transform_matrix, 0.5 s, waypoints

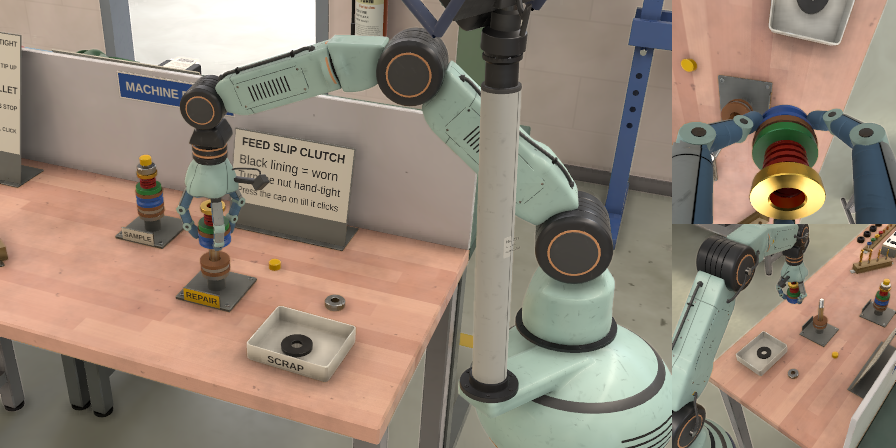R 421 435 192, 0 1 -100, -26 96 1, 50, tips 0 -32 146, 29 18 146, -28 17 146. Base. Camera -838 962 1000, 73 -46 -50, -52 -85 1
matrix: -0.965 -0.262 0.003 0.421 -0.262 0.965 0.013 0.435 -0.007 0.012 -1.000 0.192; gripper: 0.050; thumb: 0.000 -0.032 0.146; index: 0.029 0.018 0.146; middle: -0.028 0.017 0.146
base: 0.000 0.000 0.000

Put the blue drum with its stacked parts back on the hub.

matrix: -0.979 -0.202 0.004 0.504 -0.202 0.979 0.012 0.402 -0.006 0.011 -1.000 0.219; gripper: 0.035; thumb: 0.000 -0.003 0.133; index: -0.008 -0.005 0.124; middle: 0.007 -0.004 0.125
